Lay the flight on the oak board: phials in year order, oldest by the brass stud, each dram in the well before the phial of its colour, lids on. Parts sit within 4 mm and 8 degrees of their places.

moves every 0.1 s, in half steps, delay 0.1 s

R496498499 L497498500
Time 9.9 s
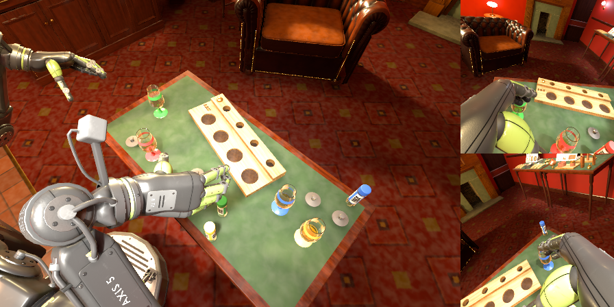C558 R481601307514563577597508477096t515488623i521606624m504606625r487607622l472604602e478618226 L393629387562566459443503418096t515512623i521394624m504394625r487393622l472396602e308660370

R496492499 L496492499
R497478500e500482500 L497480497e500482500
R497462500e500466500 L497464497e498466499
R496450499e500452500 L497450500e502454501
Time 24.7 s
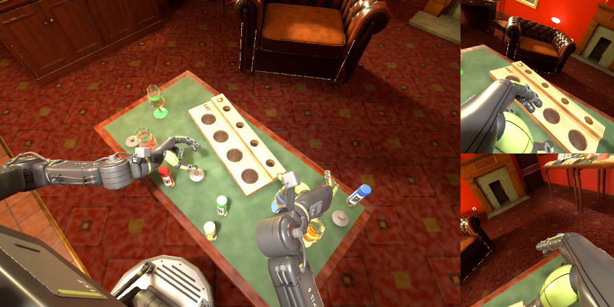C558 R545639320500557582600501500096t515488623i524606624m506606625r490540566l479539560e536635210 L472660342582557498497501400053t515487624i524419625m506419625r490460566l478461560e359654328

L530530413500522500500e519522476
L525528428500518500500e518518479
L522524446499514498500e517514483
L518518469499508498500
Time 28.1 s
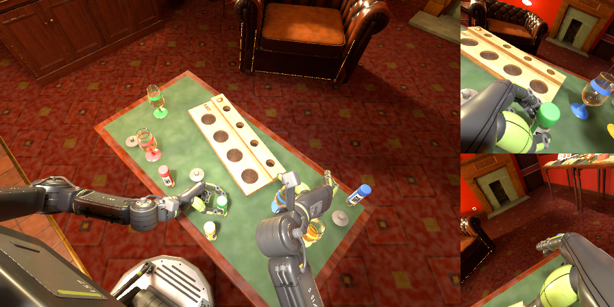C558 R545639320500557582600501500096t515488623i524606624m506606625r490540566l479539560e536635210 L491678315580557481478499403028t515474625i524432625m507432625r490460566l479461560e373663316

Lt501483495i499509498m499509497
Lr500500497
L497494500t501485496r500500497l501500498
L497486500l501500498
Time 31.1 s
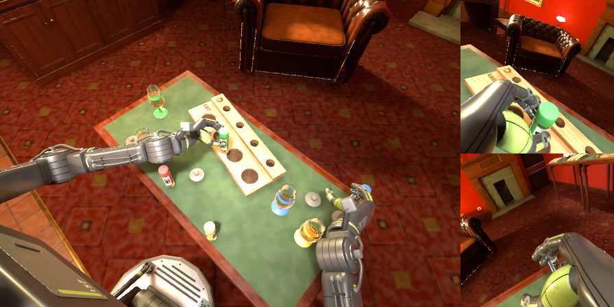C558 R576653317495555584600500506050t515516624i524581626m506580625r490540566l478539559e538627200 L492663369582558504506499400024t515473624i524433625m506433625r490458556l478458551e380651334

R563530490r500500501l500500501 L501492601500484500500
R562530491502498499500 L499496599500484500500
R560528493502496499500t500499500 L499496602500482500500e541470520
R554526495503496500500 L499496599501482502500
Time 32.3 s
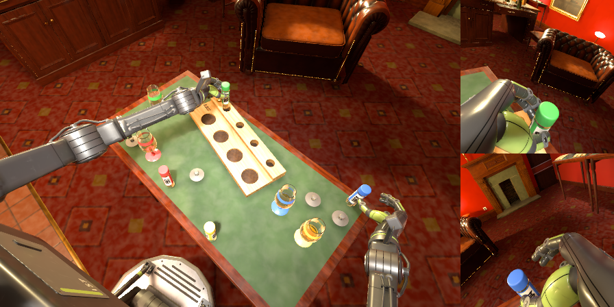C558 R604669316490552585599499512054t515513624i524581626m506581625r490540566l478539559e542625212 L494666421576559527533500406024t515473624i524433625m506433625r490458556l478458551e402635341

hold
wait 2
L497496500
R494496500
hold
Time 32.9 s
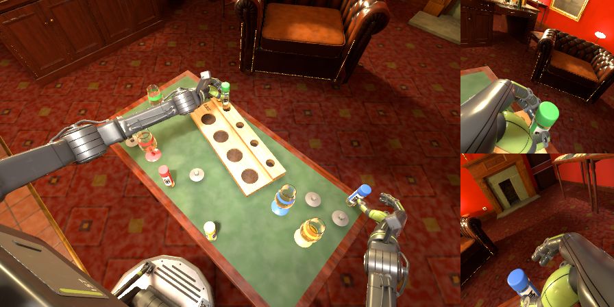C558 R604669316491552585599499512054t515513624i524581626m506581625r490540566l478539559e542625212 L494666422576559527533500406024t515473624i524433625m506433625r490458556l478458551e402635341

hold
R494496500
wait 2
R494502502t500505500i500495500m500495500 L499502498
R492508507 L500506500500500497500
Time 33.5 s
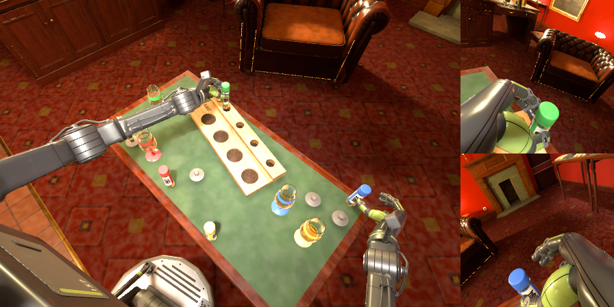C558 R603669317491552585599499512054t515513624i524581626m506581625r490540566l478539559e542625212 L494666422576559527533500406024t515473624i524433625m506433625r490458556l478458551e403635341

R491516511500498500500t500505500i500495500m500495500 L503506500
R490520516t500505500 L502506499
R492520521t500501500 L502508499
R492518521t500505499i500497499m500497499r500500499 L497516500
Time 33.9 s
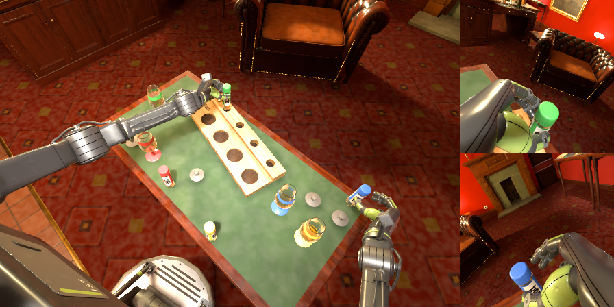C558 R602674320490552585599499513042t515519624i524576626m506575625r490540566l478539559e541627215 L495668422577558527533500406024t515473624i524433625m506433625r490458556l478458551e404635340

R493512517503500500500t500499500i500500499m501500500r501500500 L496520498
R493510514m500501500r500500501 L496524498
R494506508500500500500r500500501 L497520497
R494502505 L497516497
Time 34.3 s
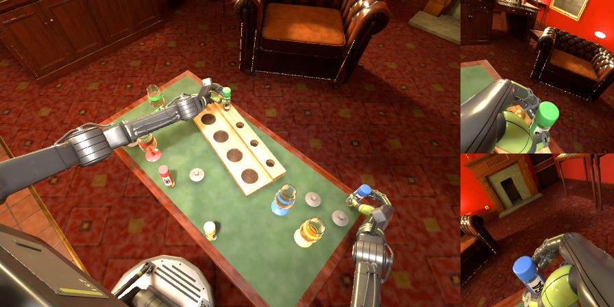C558 R601677324489551585599499513041t515519624i524575625m506575625r490540566l478539559e540630220 L495674422577558527533500406024t515473624i524433625m506433625r490458556l478458551e406636339

hold
L496500498
hold
hold
Rt500505500i500496500m500495500 Lt501488497i499506499m500505499r500499500
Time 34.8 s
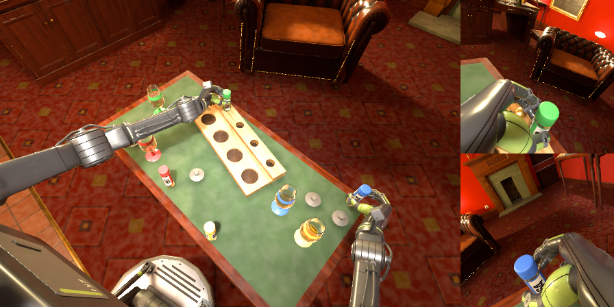C558 R601677324489551585599499513042t515518624i524575625m506576625r490540566l478539559e540630221 L495675422577558527533500406024t515473624i524433625m506433625r490458556l478458551e407636338

Lt500496499i500502499m500502499r500499500
Rt500505500i500497501 Lt500501500i500499500m500499500r500501500
Rt500504500i500497501m500495500 Lt500503500i500497500m500497500r500501500
Rt500504500i500496500 Lt500505500i500495500m500495500
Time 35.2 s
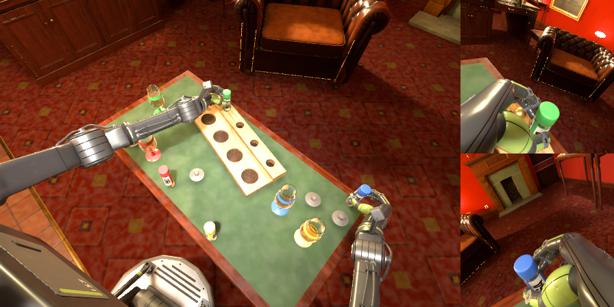C558 R601678324489551585599499513033t515523624i524572625m506571625r490540566l478539559e540630221 L495675422577558527533500406027t515474624i524432625m506432625r490458556l478458551e407636338

Rt500504500i500494500m500495500 Lt500510500i500490500m500491500r500501504l500502503
Rt500504500i500494500m500498500 Lt500508500i500493500l500501503
Rt500499500i500495500m500501500 Lr500501507l501502506
Rt500505499i499498499m500498499r500500499 Ll501500503
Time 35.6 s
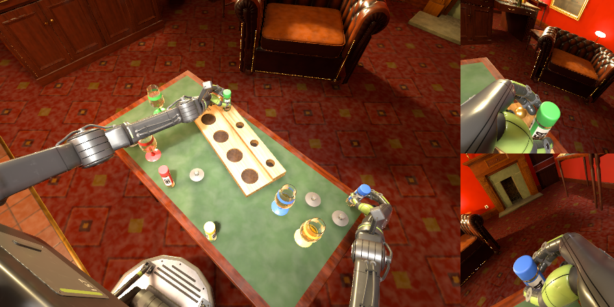C558 R601677324489551585599499513027t515525625i524567626m506568626r490540566l478539559e540630221 L495676422577558527533500406045t515483624i524423625m506423625r490459560l478459554e407636338

Rt501512497i499496498m500495498r500500497l501500498 Lr500500504l500500503
Rt502519495i499494498m500492497 Lr500500502l500500502
Ri499492498m500492497r500500497l501501497 Lr500500502
Rm500491497r500500497 L496496498
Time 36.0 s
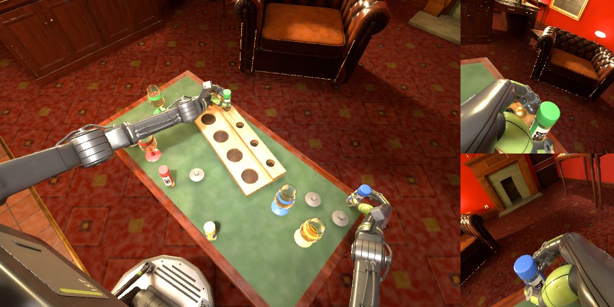C558 R601678324489551585599499513025t515527624i524567625m506567625r490540564l479539558e540630221 L495676422577558527533500406046t515484624i524423625m506423625r490460565l478460558e407636338

R496490498i499491498r500500497l501500498 L492492497r500500501l501500501
R496480498r500500497l500500498 L482486495
R496466498r500500497l500500498 L471474491l500501501e458510513
R494454500 L463464488l500501501e445510516
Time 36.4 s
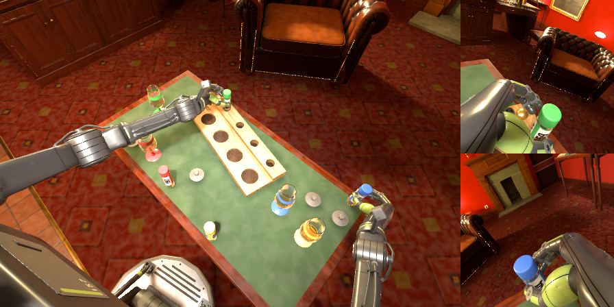C558 R602675324489551585599499513025t515527624i524566625m507567625r490540561l479540555e541630220 L493674421577558527533500406046t515484624i524423625m506423625r490460566l479460559e405637338

R494448500r500501497l500501498 L457458487502500499500e442510513
R496450498 L458460486e448508511
R496462498 L468470488500500500500
R496476498r499501499l500501498 L482482492
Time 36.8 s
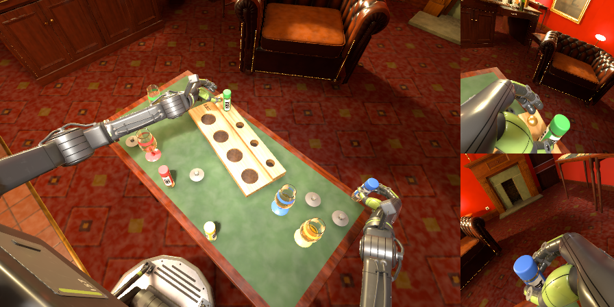C558 R601666324489551585599499513024t515527624i524566625m507567625r490541558l479541553e542626217 L485666418577558528534500406046t515484624i524423625m506423625r490460566l478461560e392639341

L492490497
R497494500
Rr500501499
hold
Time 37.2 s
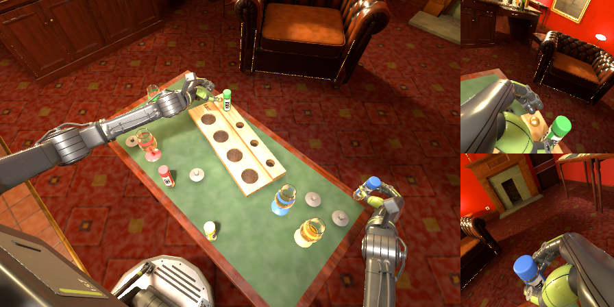C558 R601664324489551585599499513024t515527624i524566625m507567625r490542557l478542551e543624216 L483665418577558527533500406046t515484624i524423625m506423625r490460566l478461560e389640342

R494494500 L495496497t500504500i500496500m500496500
R488494505 L491494489
R478490511 L486488481500498500500
R460484524 L475478463
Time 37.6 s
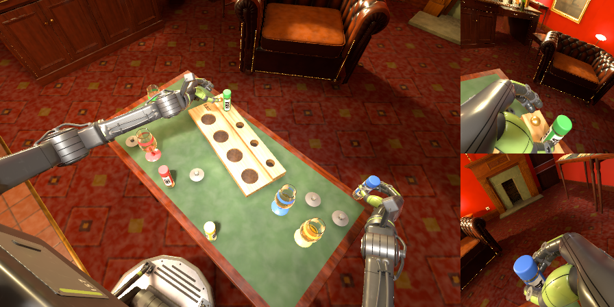C558 R600664325489551585599499513024t515527624i524566625m507567625r490542556l478542551e543625216 L482664416577558528534500406052t515487624i524420625m506419625r490460566l478461560e388640342

R443480535500502500500e488530511 L465470445500496500500
R426474546500504500500e483536517 L455466428502494499500e447518491
R416470555500504500500e481540530 L449462414
R411472559500504500500e479540540 L445466407499496498500
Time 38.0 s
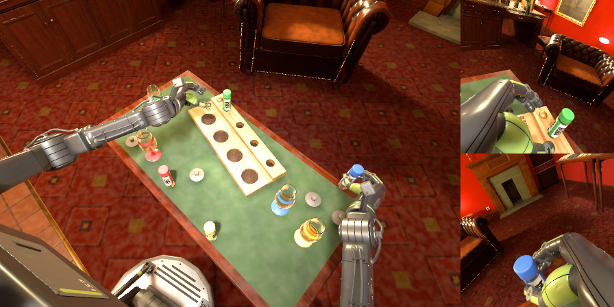C558 R588659333491551585599500511024t515527624i524566625m507567625r490542556l478542551e540631217 L475658403576558530537500407054t515488624i524419625m506419625r490460566l478461560e378644340

R411480559500504500500e477540547 L445474407499494498500
R410484561e474540552 L445480404500494500500
R410488561500504500500e471538558 L444486406500494500500
R408492562e466536564 L444494403500494500500
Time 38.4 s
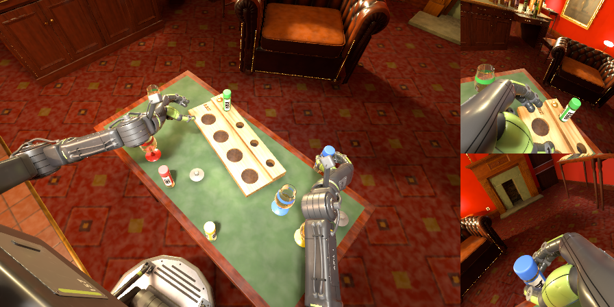C558 R569656346493552585600500508024t515527624i524566625m507567625r490542556l478542551e535639226 L463652383575557533541500409054t515488624i524419625m506419625r490460566l478461560e366648336

R407496563502504499500e462534568 L441502400500494500500
R410498561 L443510401500494500500
R407504561500502500500 L444516403
R410508561500504500500e447524570 L447526403500496500500e461522452
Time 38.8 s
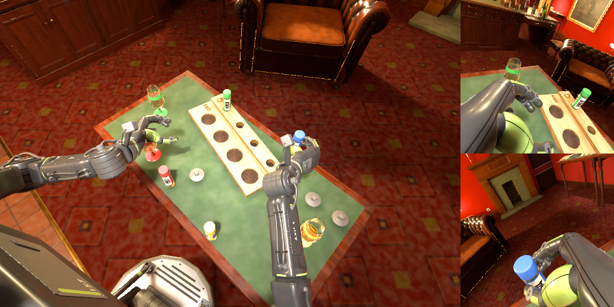C558 R549656360496551586600499506024t515527624i524566625m507567625r490542556l478542551e527647240 L451653362573557537545500411054t515488624i524419625m506419625r490460566l478461560e357653328

R410512561500504500500e446518572 L447536406500494500500e459520451
R416516555500504500500e445514564 L451542410500494500500e461518446
R422520550e444512557 L456546419500494500500e462516445
R439520540500502500500e455508545 L467544436500496500500e470512454
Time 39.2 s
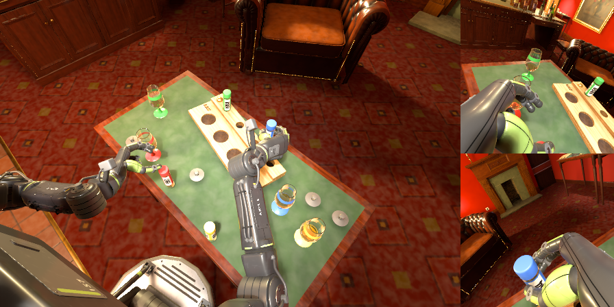C558 R530660373498552586600500503024t515527624i524566625m507567625r490542556l478542551e515651255 L439661343572557539548499413054t515488624i524419625m506419625r490460566l478461560e348658317

R454524530500502500500e462506533 L482540452500498500500e480508465
R474522515e476504518 L496530474e493506480
R488518505e490502506 L505520490e503504492
L506510498
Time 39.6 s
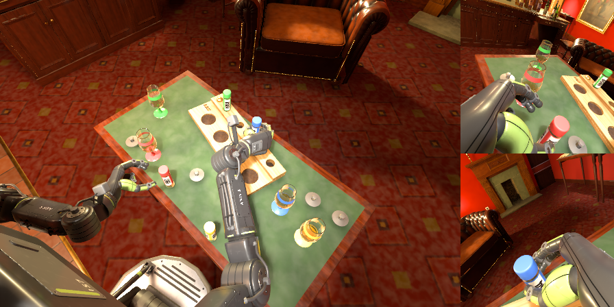C558 R522665378499552586600499502024t515527624i524566625m507567625r490542556l478542551e506653262 L436669335571557541550499413054t515488624i524419625m506419625r490460566l478461560e344660309

R500500497
L500498497
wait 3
R503498497
R505498496 L503498497
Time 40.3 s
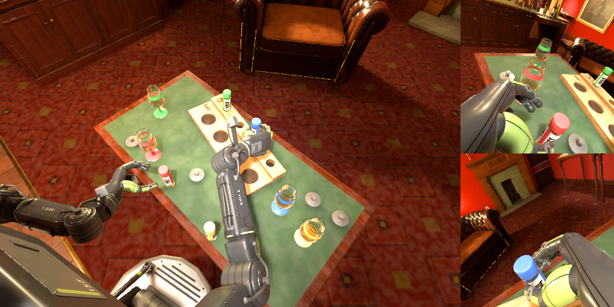C558 R522666378499552586600500502024t515527624i524566625m507567625r490542556l478542551e506653262 L437670335571557541550499413054t515488624i524419625m506419625r490460566l478461560e344660309

hold
hold
hold
R503502500 L503502500t500494500i500505500m500505500
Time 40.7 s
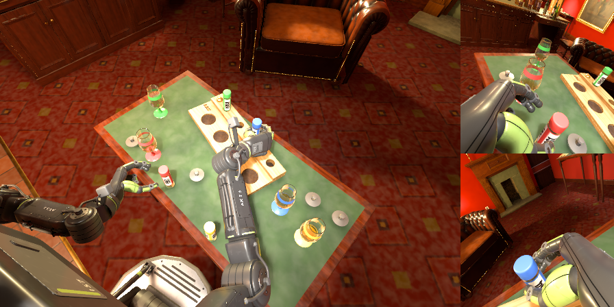C558 R522666378499552586600500502024t515527624i524566625m507567625r490542556l478542551e506653262 L437670335571557541550499413054t515488624i524419625m506419625r490460566l478461560e344660308

R504506502500502503500 L508508503500498500500
R503508503 L516516510
R503508500 L523522514t500497500i500501500m500501500
R502512499 L523524514t500492499i500503500m500503500r500500498l501500498
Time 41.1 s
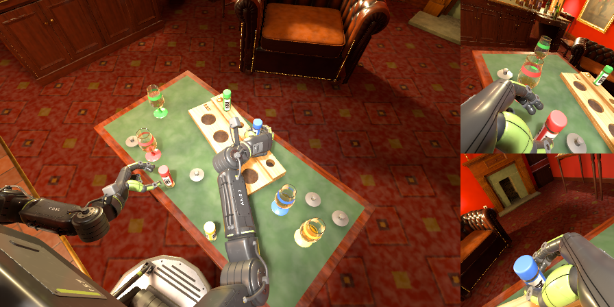C558 R523668379499552586600501501024t515527624i524566625m507567625r490542556l478542551e506653262 L440673336571557541551499414044t515482624i524424625m506423625r490460566l478461560e346661308

R500516497 L522522510t500498500i500501500m500501500r500501500l501500500
R499520498t503517495m499492498r500501500 L518516508t500492499i499505500m500505499r500500498l500499498
R499522498 L514512507t500504500i500499500m500499500r500500501l500500501
R499522498 L508508503
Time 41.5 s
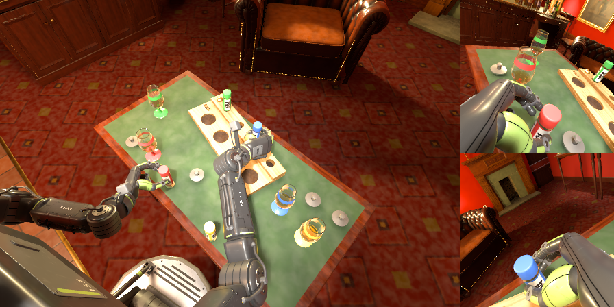C558 R523672379499552586600501501024t516527624i524566625m506567625r490543556l478542551e505654262 L444677339571557541551499414034t515476624i523427625m506427624r490460565l479461558e350662308

R499516498 L504504502t500506501m500498501
R500508497
hold
hold
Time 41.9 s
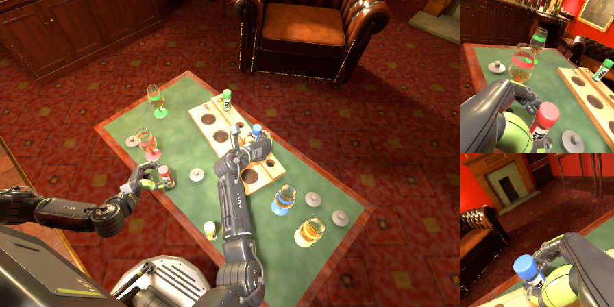C558 R523675379499552586600501501024t516527624i524566626m506566625r490543556l478542551e504655262 L445679340571557541551499414042t515482624i524425625m506425625r490460566l479461559e351663308

hold
Rt501513497i499494498m500494498 Lt500494500i500504500m500505500
Rt500504499i500498499m500498499
Rt500499500i500501500m500501500 Lt500494500i500504500m500505500
R499498498t500497500i500503500m500503500 Lt500495500i500504500m500505500
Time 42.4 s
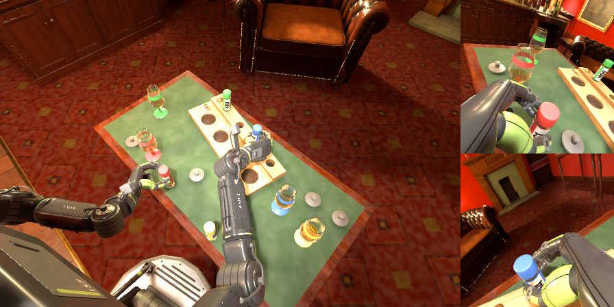C558 R523675379499552586600501501026t516526624i524567625m506567625r490543556l478542551e504655262 L445679340571557541551499414034t515477624i524428625m506429625r490460566l479461559e351663308

Rt500495500i500505500m500505500 Lt500496500i500504500m500505500
Rt499490500i500510500m500511500r500499502l500499504 Lt500496500i500504500m500505500
Rm500508500r500498506l500499503 Lt500501500i500504500m500501500
Rt499495500i499505500r500499504l501498506 Li500504500
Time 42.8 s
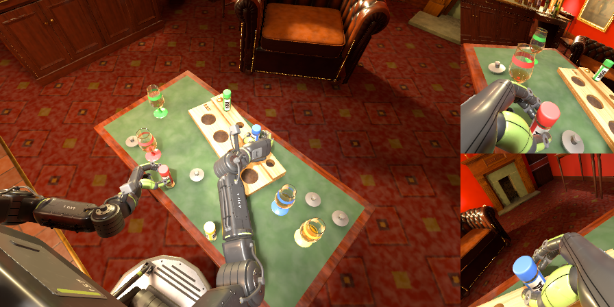C558 R523675379499552585600501501041t516519624i524575625m506575625r490542557l478541553e503655262 L445679340571557541551499414027t515475625i524432625m506433626r490460566l479461559e351663308

Rl500499503 Lt500495499i500501500m500503499
Rr500500502l500500503 Lt501486497i499502499m500506498r500500498l500500498
Rl500500502 Lt501480495i499505498m500508497r500500497l501500497
Rr500500502 Lt501481495i499507498m500509497
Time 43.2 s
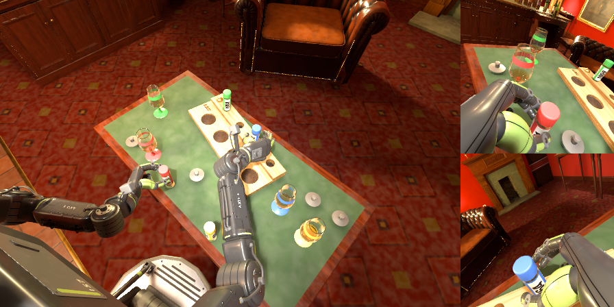C558 R523675379499552586600501501047t515516624i523578625m506577625r490541562l478540557e503655262 L445679340571557541551499414025t515473624i524433625m506434626r490460565l479461558e351663308

Rr500500502 Li499508498r500500497l501499497
R501492492r500500502l501500501 L500492497m499510496r500500497e504496507
R500486484r500500502 L500482497l500500498e505496509
R502476472 L500468497r500500497l500500498e507498508
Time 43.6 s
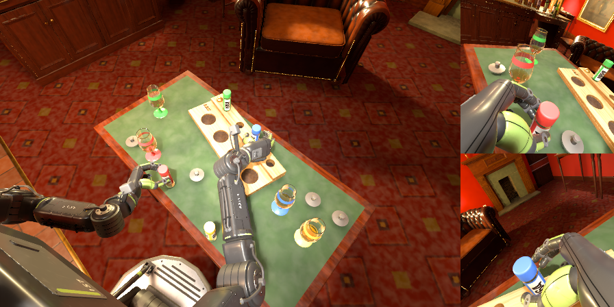C558 R523674378499552586600501501047t515516624i523578625m506577625r490541564l479540559e504655261 L445678340571557541551499414024t515473624i524433625m506434625r490460561l479460555e351663309

R501464462r500499501l500499501 L500456497e511500509
R501458456r500499501 L500450497m500509497r500499497l500499498
R501462456 L500452497
R501472467e521498476 L500464500
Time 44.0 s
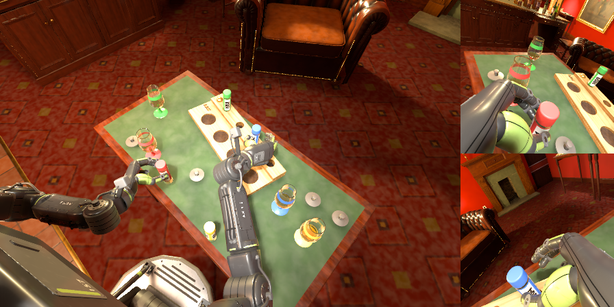C558 R524667370499552585600501501047t515516624i523578625m506577625r490540566l479539560e507656255 L445669339571557541551499414024t515473624i523433625m506434625r490460558l479460553e353662311

R501482480 L500476500r500499499l500499499
R499490493 L499488498499500498500
L499494498
Lr499499499l500499499
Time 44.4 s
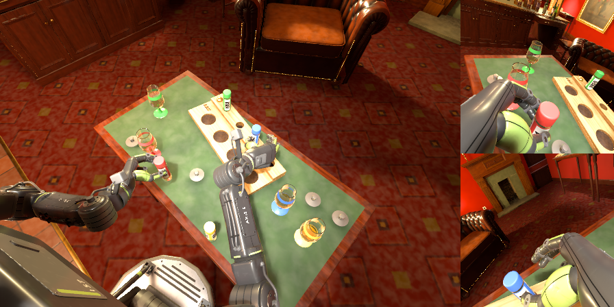C558 R524664367499552585600501501047t515516624i523578625m506577625r490540566l479539560e510656252 L445665340571557541551498414024t515473624i523433625m506434625r490459557l478459552e354663311

hold
hold
hold
R498492489500496500500t500496500i500504500m500504500 L507498505
R493486477500494500500 L516498515
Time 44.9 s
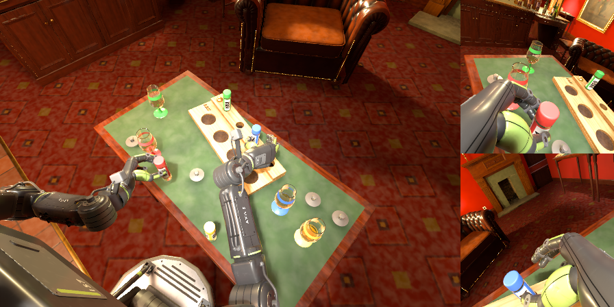C558 R523664367498552585600501501047t515516624i523578625m506578625r490540566l479539560e510656252 L445665340571557541551498414024t515473624i523433625m506434625r490458556l478458551e354663311

R487476458500488500500t500497500 L532496530501502502500e530496522
R483466438499482498500 L547496544e541494531
R478462421499478498500 L561494558500504500500e550492533
R472458407499474498500 L572494567500506500500e557490535
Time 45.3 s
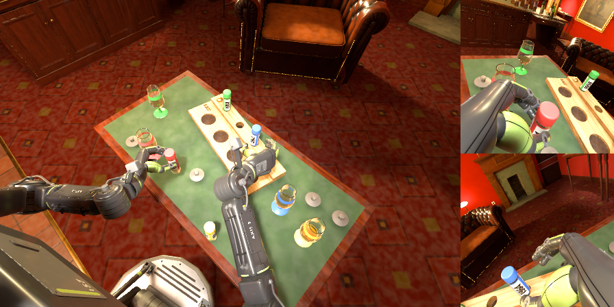C558 R520659356490553584599500512054t515513624i523581625m506581625r490540566l479539560e515656243 L454665348571558540549499413024t515473624i523433625m506434625r490458556l478458551e360662315

R470464399497470500500 L575494573500506500500e561486537
R468472397497470500500 L575492573500506500500e562482534
R467480396499470498500 L575492573e563478532
R464490393499470498500 L574494576501504502500e566474533
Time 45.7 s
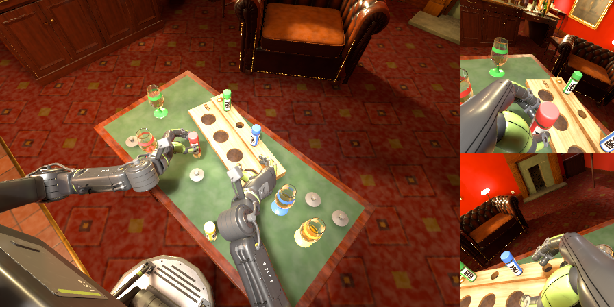C558 R513652335473554580595500532054t515513624i523581625m506581625r490540566l479539560e526650222 L471664364573558537546500411024t515473624i523433625m506434625r490458556l478458551e373659323

R463502394497470500500 L574494576501506502500e566472530
R464510396497470500500 L573494574500506500500e566470527
R465520400499470498500 L575494573500506500500e569464524
R465530403499470498500 L573494571500506500500e572460522
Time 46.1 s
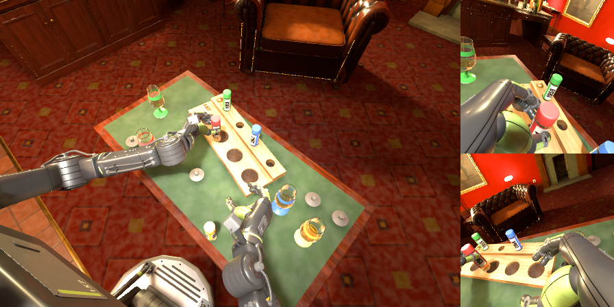C558 R506654312458556571586499552054t515513624i523581625m506581625r490540566l479539560e534633197 L488664381574558534542500409024t515473624i523433625m506434625r490458556l478458551e387653330

R467540411497472500500 L568496568e571456517
R468544421497474500500e504420462 L561500563501504502500
R469544437497478500500e500450476 L552504553501504502500
R470540457497482500500e494486484 L538508541500504500500
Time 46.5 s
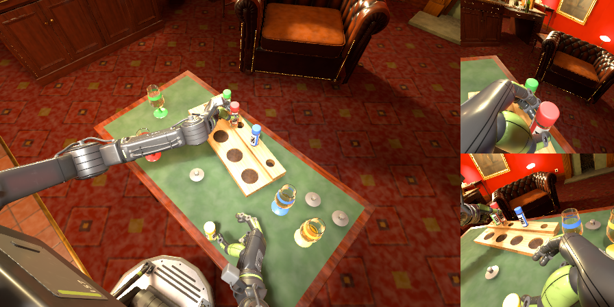C558 R499663293445558560573499568054t515513624i523581625m506581625r490540566l479539560e535612183 L503664396574559532539501408024t515473624i523433625m506434625r490458556l478458551e403644334

R477530477499488498500e491510489 L522512526
R482518495e492520497 L509512511
R489508502 L500508500
L497502500
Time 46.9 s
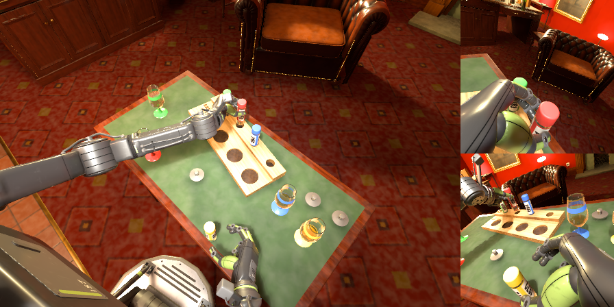C558 R494669289441558556568500573054t515513624i523581625m506581625r490540566l479539560e534613180 L508667400575559531538501407024t515473624i523433625m506434625r490458556l478458551e411639333

hold
hold
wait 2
L496496498
R494498500 L494496500
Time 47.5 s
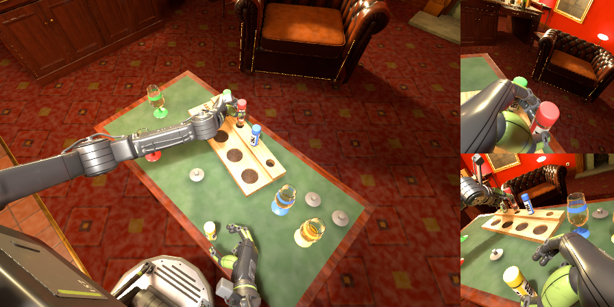C558 R494669290441558556569500573054t515513624i523581625m506581625r490540566l479539560e533614181 L508667400575559531538501407024t515473624i523433625m506434625r490458556l478458551e411639333

hold
hold
hold
R494502502t500506500i500495500m500495500 L496500498
R489508509 L496502498503500500500
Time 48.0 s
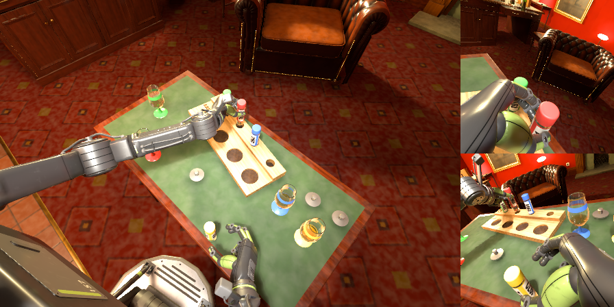C558 R494669290441558556569500573054t515513624i523581625m506581625r490540566l479539560e533614181 L508667400575559531538501407024t515473624i523433625m506434625r490458556l478458551e411639333

R480516517502500499500i500495500m500495500 L496504498
R474522522t500503500i500499500m500499500 L497504497
R474524522502498499500t501508499i500496499m500496499r500500498l500501498 L497508497
R477522520502498499500t500502500i500498500m500498500r499500500l500501500 L499514498
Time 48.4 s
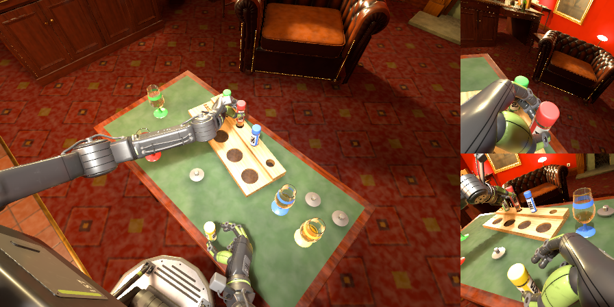C558 R491673293441558556569499573043t515518624i523576625m506576625r490540566l479539560e531622182 L507668400575558532538502408024t515473624i523433625m506434625r490458556l478458551e410640333

R479518516t500498500i500499500m500499500r500500501 L497520500
R484514512m500501500 L497522500
R488508508i500501500m500501500 L496522498
R493504504 L497518497
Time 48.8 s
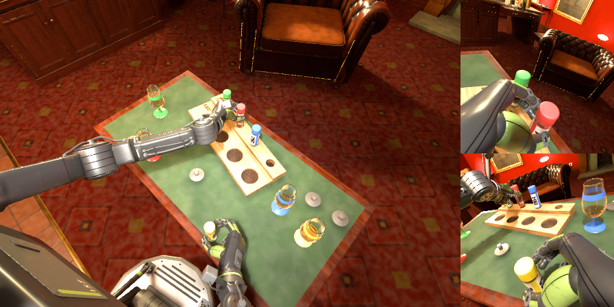C558 R487678297441558556568498573040t515519624i523575625m506574625r490540566l478539560e528631185 L507673400575558532538502408024t515473624i523433625m506434625r490458556l478458551e411640332

hold
R497498500
hold
hold
Rt500505500i500495500m500495500 L497498500t501491498i500504499m500505498
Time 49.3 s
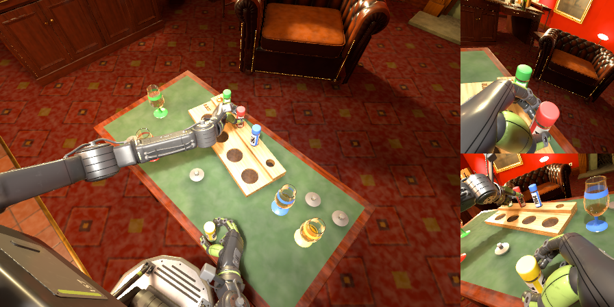C558 R486678297441558556568498573042t515518624i523575625m506575625r490540566l478540560e527632185 L508675400575558532538502407024t515473624i523433625m506434625r490458556l478458551e412641331

Lt501500500i500501500m500501500
Rt500505500 Lt500502500i500498500m500498500
Rt500504500i500495500m500495500 Lt500504500i500496500m500496500
Rt500504500 Lt500510500i500489500m500489500r500501502l500501501
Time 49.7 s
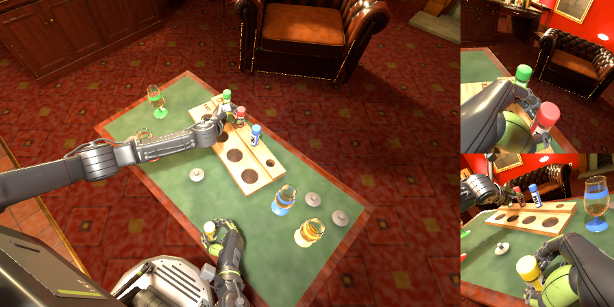C558 R486678297441558556568498573032t515523624i523570625m506570625r490540566l478540560e528632186 L508676400575558532538502408028t515475625i524432625m506433626r490458556l478458551e412641331

Rt500504500i500495500m500495500 Lm500490500r501503503l501502505
Rt500501500i500495500m501500500 Lt500506500i500495500r500501506l500501503
Rt500499500i500498500m500501500 Li500499500m500498500l501502506
Rt500507498i500498499m500497499r500500499l501500499 Lr500501503
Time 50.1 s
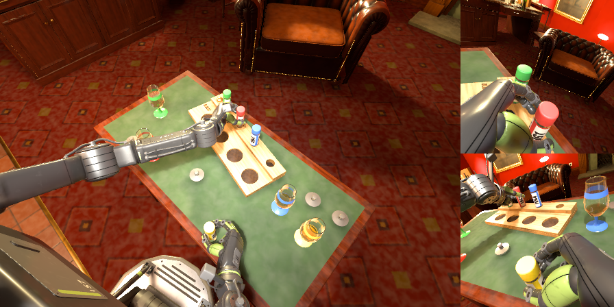C558 R486678297441558556568498573027t515524625i524566626m507567625r490540566l478540560e528632186 L508676400575558532538502408046t515484625i524423625m506422626r490460561l478459554e412641331

Rt501514497i499496499m499494498r500500497l501500497 Lr500500502
Rt501511498i499497499m500495499 Lr500500502l500500502
Rt501511498i499495499m500495499r500500497 Lr500500502
R497494500m500494498r500500497l500500498 L493494498r500500502
